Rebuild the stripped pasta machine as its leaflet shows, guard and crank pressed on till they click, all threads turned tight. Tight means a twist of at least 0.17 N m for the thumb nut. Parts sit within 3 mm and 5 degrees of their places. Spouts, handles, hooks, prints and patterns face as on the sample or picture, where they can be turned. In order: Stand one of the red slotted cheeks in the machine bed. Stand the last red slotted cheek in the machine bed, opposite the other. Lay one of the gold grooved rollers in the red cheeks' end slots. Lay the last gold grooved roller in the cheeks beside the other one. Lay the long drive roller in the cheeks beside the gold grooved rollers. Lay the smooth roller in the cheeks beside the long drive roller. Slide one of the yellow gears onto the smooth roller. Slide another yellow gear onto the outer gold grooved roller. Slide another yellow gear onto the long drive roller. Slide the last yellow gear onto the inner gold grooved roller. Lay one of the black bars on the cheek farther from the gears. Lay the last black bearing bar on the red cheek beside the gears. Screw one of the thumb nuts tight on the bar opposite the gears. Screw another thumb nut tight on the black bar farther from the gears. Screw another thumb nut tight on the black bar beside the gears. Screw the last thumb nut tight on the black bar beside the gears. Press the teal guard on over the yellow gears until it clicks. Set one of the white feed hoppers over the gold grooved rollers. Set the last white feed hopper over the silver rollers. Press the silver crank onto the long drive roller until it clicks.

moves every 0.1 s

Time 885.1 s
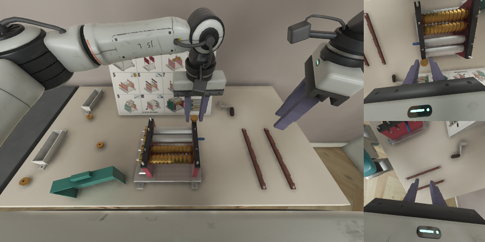C553 R568571306500600500547500588037e628510262 L511589323500600500401500485035e438527306 E500553

L500500500500445500500
L500500500500445500500
L500500500500445500500
L500500500500445500500
L500500500500449500500
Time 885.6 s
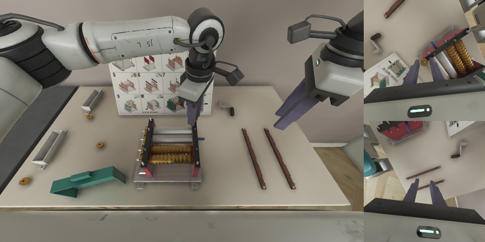C553 R568571306501600500547500588037e628510262 L511590322500600500463500407035e438526306 E500553

L500500500500468500500
hold
hold
L500500500500500500465
hold
hold
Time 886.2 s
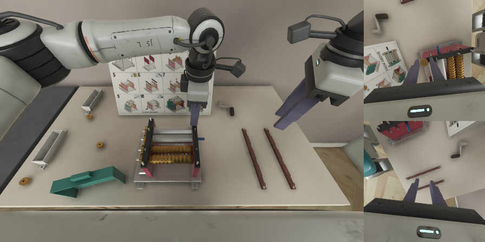C553 R568571306500600500547500588037e628510262 L511590322500600500491500400035e438525306 E500553

hold
hold
hold
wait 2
L500500500500523500500
L500500500500546500500
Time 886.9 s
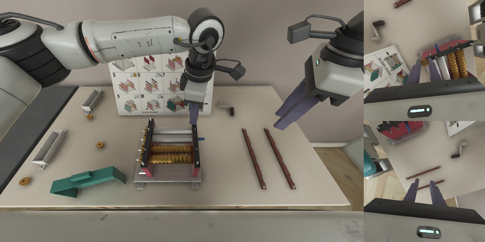C553 R568571306501600500547500588037e628510262 L511590322500600500467500406024e438525306 E500553

L500500500500554500500
L500500500500555500500
L500500500500555500500
L500500500500555500500
L500500500500555500500
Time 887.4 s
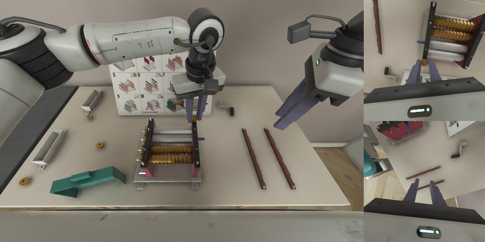C553 R568571306500600500547500588037e628510262 L511590323500600500405500470024e438527306 E500553

L500500500501555500500
L500500500501555500500
L499500500500555500500
L499500500500555500500
L499500500500555500500
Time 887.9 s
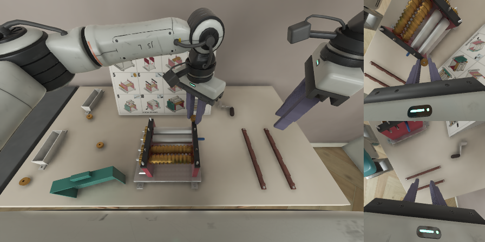C553 R568571306500600500547500588037e627510262 L511590323500600500426500567024e438528306 E500553

L499500500500555500500
L499500500500555500500
L499500500500555500500
L499500500500555500500
L499500500500555500500
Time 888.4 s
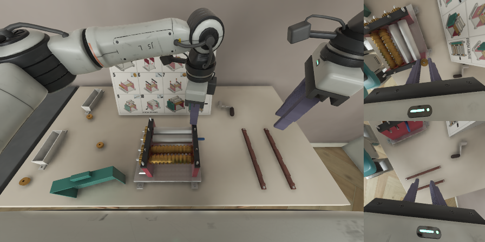C553 R568571306500600500547500588037e627510262 L511590322501600500520500598024e438529306 E500553

L499500500501555500500
L499500500501555500500
L499500500500555500500
L499499500500555500500
L499499500501554500500
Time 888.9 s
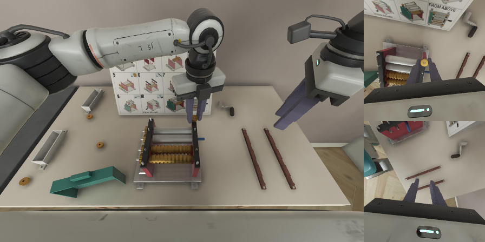C553 R568571306500600500547500588037e628510262 L511590322501600499595500532024e438529306 E500553

L499499501501554500500
L499499501500555500500
L499499501500555500500
L500499500501555500500
L500499500501555500500
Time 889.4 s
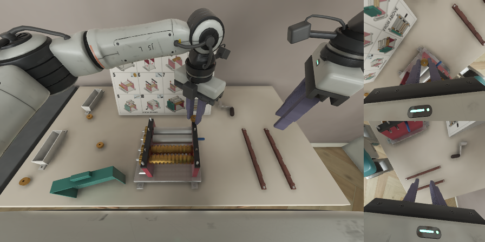C553 R568571306500600500547500588037e628510262 L511590322500600500569500428024e438530306 E500553

L500499500500551500511
L500499500500532500500
L500499500500512500500
hold
hold
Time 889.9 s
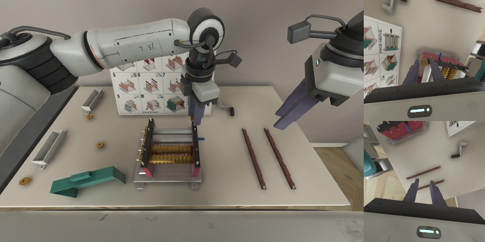C553 R568571306501600500547500588037e628510262 L511590322500600500536500407035e438530306 E500553

hold
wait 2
L500500500500475500500
L500500500500450500500
L500500500500442500500
L500500500500442500500
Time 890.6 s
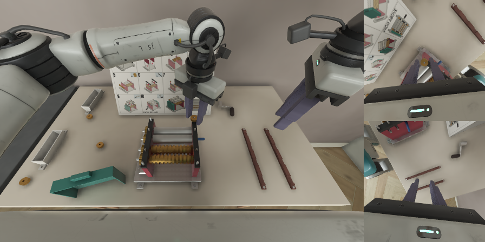C553 R568571306500600500547500588037e628510262 L511589322500600500575500434035e438530306 E500553

L500500500500441500500
L499501500500441500500
L500501500499441500500
L500500500499441500500
L500500500500441500500
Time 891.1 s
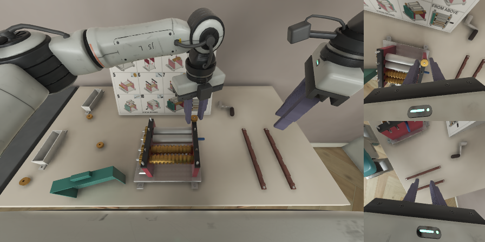C553 R568571306501600500547500588037e628510262 L511590323500600500593500538035e438529306 E500553

L500500500500441500500
L500500500500442500500
L500500500500442500500
L500500500500441500500
L500499500500441500500
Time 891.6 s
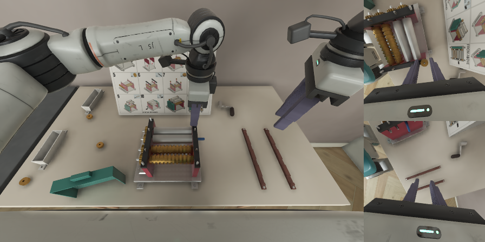C553 R568571306501600500547500588037e628510262 L511590322500600500508500600035e438528306 E500553

L500499500500441500500
L500500500500441500500
L500500500500441500500
L500500500500441500500
L500500500500441500500
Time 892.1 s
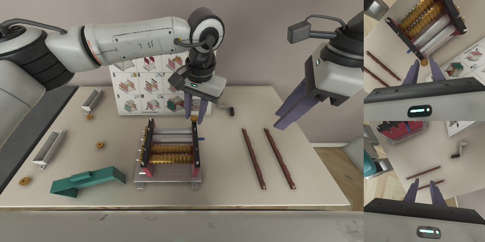C553 R568571306501600500547500588037e628510262 L511589322500600500409500541035e438527306 E500553

L500500500500442500500
L500500500500442500500
L500500500500445500465
L500500500500466500500
L500500500500488500500
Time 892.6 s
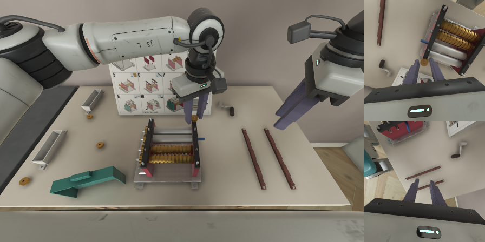C553 R568571306501600500547500588037e628510262 L511589323500600500414500450035e438526306 E500553

hold
hold
hold
hold
hold
L500500500500522500500
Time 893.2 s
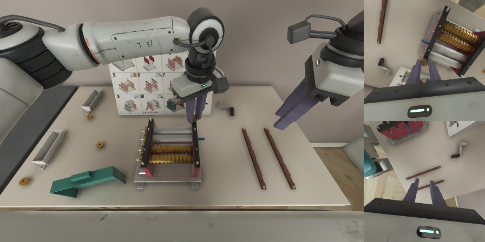C553 R568571306500600500547500588037e628510262 L511590323500600500415500448024e437526306 E500553

L500500500500544500500
L500500500500552500500
L500500500500553500500
L499500500500553500500
L499500500500553500500
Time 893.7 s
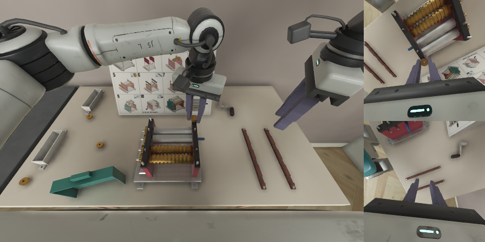C553 R568571306500600500547500588037e628510262 L511590323500600500407501537024e438527306 E500553

L499500500501553500500
L499500500501552500500
L499500500500552500500
L499500500500553500500
L499500500500553500500
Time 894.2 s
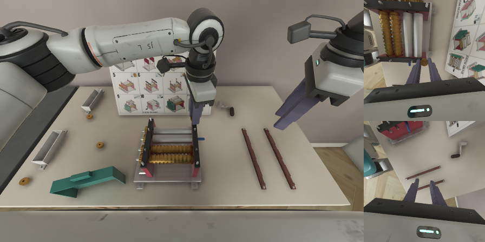C553 R568571306500600500547500588037e627510262 L511590322501600500480500598024e438528306 E500553

L499500500500553500500
L499500500501553500500
L499500500501551500500
L499500500500545500500
L499500500500539500500
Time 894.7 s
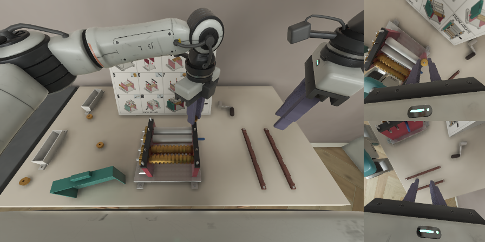C553 R568571306500600500547500588037e628510262 L511590322501600500568500573024e438529306 E500553

L499500501501535500500
L499500501501532500500
L499500501500520500500
hold
hold
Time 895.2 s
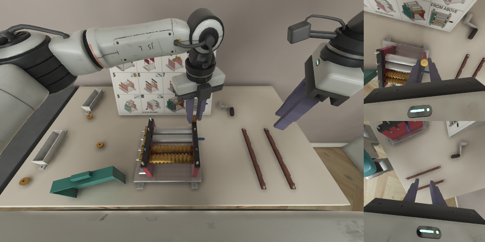C553 R568571306500600500547500588037e628510262 L511590322501600499593500536024e438529306 E500553

hold
L499500501501513500500
L499500501501527500500
L499500501500531500500
L499500501500529500500
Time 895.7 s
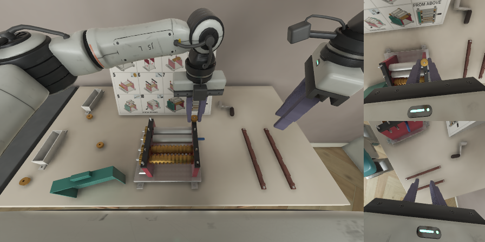C553 R568571306500600500547500588037e628510262 L511590322500600499600500499024e438529306 E500553

L499500501500519500500
hold
hold
hold
L500500501501513500500
